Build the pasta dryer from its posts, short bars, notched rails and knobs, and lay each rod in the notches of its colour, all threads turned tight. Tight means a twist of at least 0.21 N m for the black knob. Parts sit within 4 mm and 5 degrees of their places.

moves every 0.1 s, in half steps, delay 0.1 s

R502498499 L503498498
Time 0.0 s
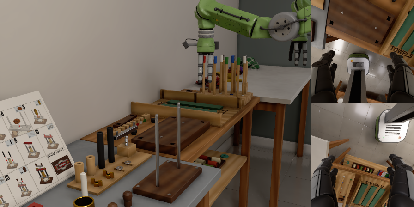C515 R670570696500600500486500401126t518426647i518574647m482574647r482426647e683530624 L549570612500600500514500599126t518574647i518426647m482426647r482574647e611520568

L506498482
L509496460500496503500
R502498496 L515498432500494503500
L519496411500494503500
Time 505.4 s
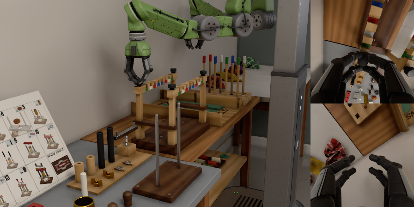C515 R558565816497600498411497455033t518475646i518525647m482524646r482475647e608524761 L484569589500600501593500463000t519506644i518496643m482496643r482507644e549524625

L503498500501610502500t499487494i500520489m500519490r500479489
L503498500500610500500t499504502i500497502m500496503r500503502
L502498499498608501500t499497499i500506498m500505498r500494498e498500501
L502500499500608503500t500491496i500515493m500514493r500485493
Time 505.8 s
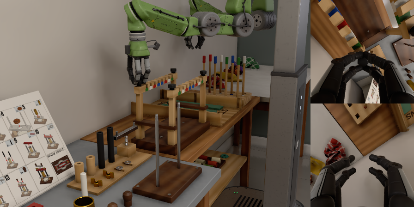C515 R558565816497600498411497455033t518475646i518525647m482524646r482475647e608524761 L484569589500600501538501407000t519508645i518495645m482495645r482508645e550520626

L502500499501610502500i500515493
L502500499500610500500t500492496i500512494m500512494r500487494
L502500499498610501500t499494498i500510496m500509496r500489496
L503500500500610503500t499495498i500508496m500508497r500491496
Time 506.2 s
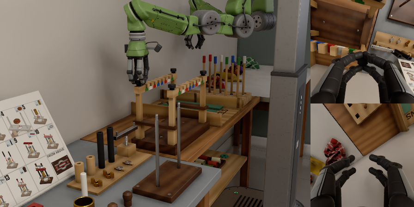C515 R558565816497600498411497455033t518475647i518525647m482524646r482475647e608524761 L484569589500600501460501408000t519507645i518495645m482496644r482507645e550519626

L503500500501610502500t500496498i500507497m500507497r500492497
L503500500500610500500t500497499i500505498m500505498r500493498
L502500499498610501500t500498499i500504498m500503498r500495498
L502500499500608503500i500503499m500503499r500496499
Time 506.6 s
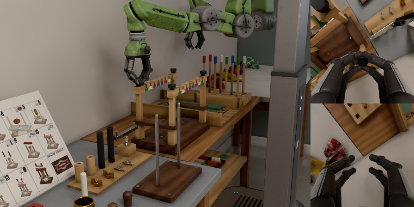C515 R558565816497600498411497455033t518475647i518525647m482524646r482475647e608524761 L484569589501600501406501465000t519507645i518495645m482495645r482507645e550515626

L503502500501610502500t499499500m500502500
L503500500501610502500i500502500r500497499
L502500499500610503500m500501500
L502502499498610501500t500499500i500501500r500498499
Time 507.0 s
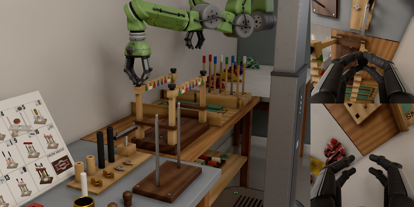C515 R558565816497600498411497455033t518475646i518525647m482524646r482475647e608524761 L484569589500600501409499542000t519507645i518494645m482495645r482508646e550513626

L503502500500610500500t499500500i500501500m500499500
L503502500500608500500i500499500r500499500
L503502500501602502500t500501500m500498500
L503502500501566502500r500500501
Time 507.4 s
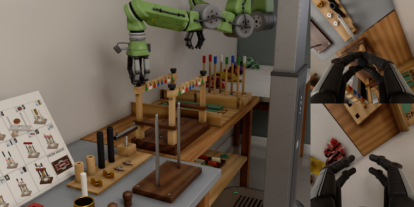C515 R558565816497600498411497455033t518475647i518525647m482524646r482475647e608524761 L484569589500600501467499594000t518507646i518493646m482494645r482508646e550513627

Lt500501501
L503500500500504500500r500499499
Lt499500500i500501500m500501500r500498499
hold
Li500501500m500500501r500499500
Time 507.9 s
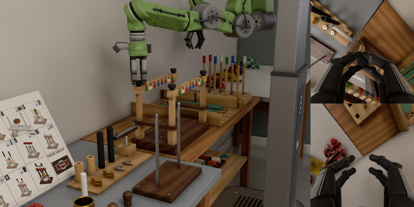C515 R558565816497600498411497455033t518475647i518525647m482524646r482475647e608524761 L484569589500600501486499599000t519508646i518493646m482493645r482508646e551513627

Lt500503500i500497500m500497500r500502500
L502500499500498500500t500508501i500491501m500491501r500508501
L502500499500492500500t500512501i500488501m500487501r500512501
L502498499500480500500i500489501
L503498500500446500500r500506500
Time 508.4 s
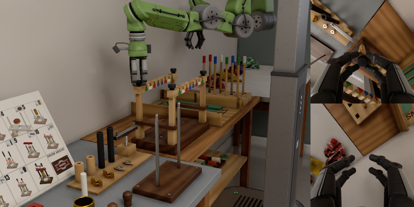C515 R558565816497600498411497455033t518475647i518525647m482524646r482475647e608524761 L484569589500600501482499598018t519518647i518484646m482484646r482517647e550514626

L503498500500412500500i500497500
L503498500500394500500
L503498500499392498500
L503500500500390497500
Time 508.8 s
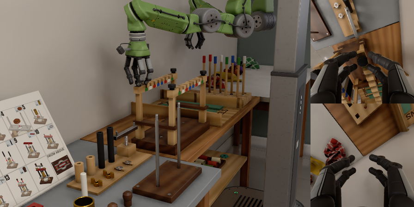C515 R558565816497600498411497455033t518475647i518525647m482524646r482475647e608524761 L484569589500600501428499569025t519520647i518479647m482480647r482520647e550517626

L503500500502390499500
L502498499500390500500
L503498500499390498500
L503498500500390500500
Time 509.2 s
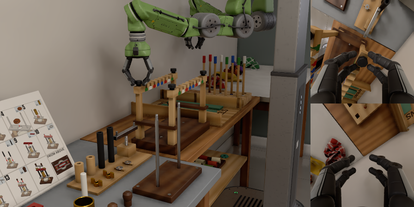C515 R558565816497600498411497455033t518475647i518525647m482524646r482475647e608524761 L484569589500600501400500496025t519520647i518479647m482480647r482520647e550521626

L503500500500390500500
L503500500502392499500
L501498502502390499500
L503498500500390497500
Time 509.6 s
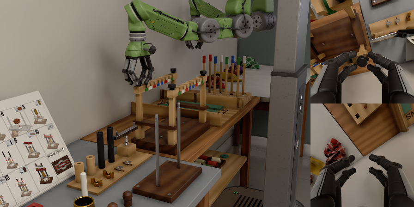C515 R558565816497600498411497455033t518475646i518525647m482524646r482475647e608524761 L484569589500600501433501425025t519520647i518479647m482480647r482520647e549526625

L503498500500392497500e496508498
L502500499500392500500e499500498
L503500500500390500500
Re498502501 L503500500500390500500e498500501
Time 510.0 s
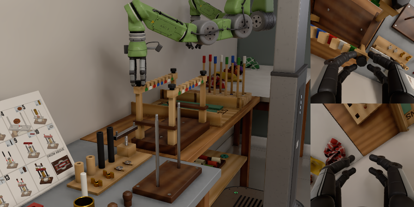C515 R558565816497600498411497455033t518475646i518525647m482524646r482475647e608524761 L484570589500600501507501400025t519520647i518479647m482480647r482520647e548528625

L503498500502390499500
L503498500502390499500
L502500499499390498500
L502498499499390498500
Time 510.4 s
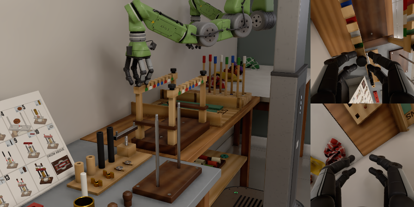C515 R558565816497600498411497455033t518475646i518525647m482524646r482475647e607525761 L484570589500600501577501436025t519520647i518479647m482480647r482520647e548530625

L503498500500390500500t500498500i500503500m500502500r500498500
L503498500500390500500t500496499i500505499m500506499r500494499
L503498500502390499500t500498500i500502500m500502500r500497500
L503498500502392499500t500497499i500504499m500504499r500496499
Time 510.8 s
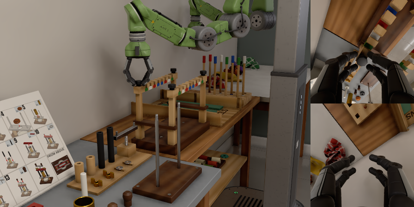C515 R558565816497600498411497455033t518475647i518525647m482524646r482475647e607525761 L484570589500600501599500511020t519518646i518482646m482483646r482517646e546534624

L503498500500400500500t500490497i500514495m500513495r500487495
L503498500500436500500t500496500i500504500m500504500r500496500
L503498500500476500500t500498501i500501501m500502501r500498501
L502498499500500500500t500499502i500499503m500499503r500500503
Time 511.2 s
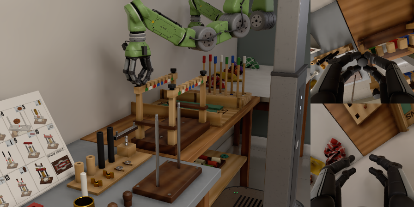C515 R558565816497600498411497455033t518475647i518525647m482524646r482475647e608525761 L484570589500600501577499564007t519512645i518489645m482490645r482510645e546534624

L502498499500514500500t500497501i500502501m500502501r500497501
L503498500498550501500t500496500i500504500m500504500r500496500
L503498500500590503500t500495500i500505500m500505500r500494500
L503500500501610502500t500495500i500505500m500505500
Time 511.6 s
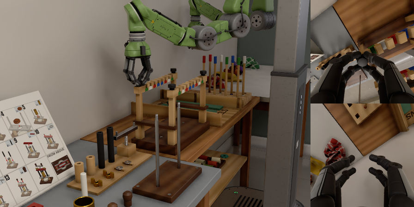C515 R558565816497600498411497455033t518475647i518525647m482524646r482475647e608525761 L484570589500600501590500543003t519509647i518490646m482491646r482509647e546534624

L503500500500614500500t500493497i500510496m500510496r500489495
L503500500498614501500t499484491i500525486m500523486r500475485
L503500500500616503500t499474484i500538474m500536475r500462473
L503498500501614502500t499474484i500538474m500536474r500462473
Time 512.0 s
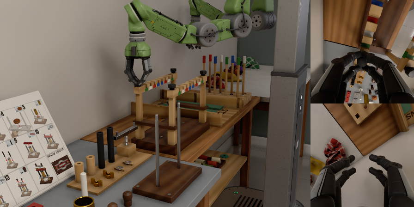C515 R558565816497600498411497455033t518475646i518525647m482524646r482475647e608525761 L484570589500600501593500462000t519504645i518493646m482495645r482506646e548530625

L503498500500614500500t499475484i500537474
L503496500498614501500m500535475
L503496500500614503500
L502496499500614503500
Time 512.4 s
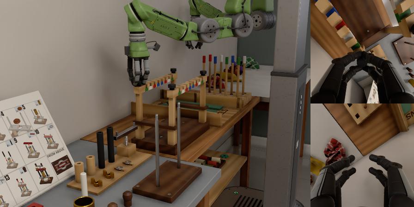C515 R558565816497600498411497455033t518475647i518525647m482524646r482475647e607525761 L484570589500600501534501406000t519503645i518494646m482496645r482505646e549526625

L503496500498614501500
L503498500498616501500
L503498500500616500500
L503496500501614502500e500492500
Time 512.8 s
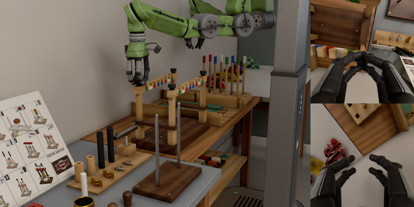C515 R558565816497600498411497455033t518475646i518525647m482524646r482475647e608525761 L484570589500600501453501412000t519503645i518494646m482496645r482505646e549522626

L503496500500614503500
L502496499500614503500e500500500
L502498499498614501500e497502500
L503496500498614501500e500502500
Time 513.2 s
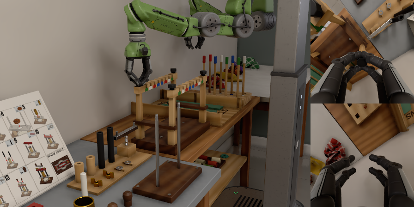C515 R558565816497600498411497455033t518475646i518525647m482524646r482475647e607525761 L484570589500600501403500475000t519503645i518494646m482496645r482505646e550521626

L503496500501616502500e500500500
L503498500501614502500e499500498
L504498499501608502500e499500498
L503498500500568500500
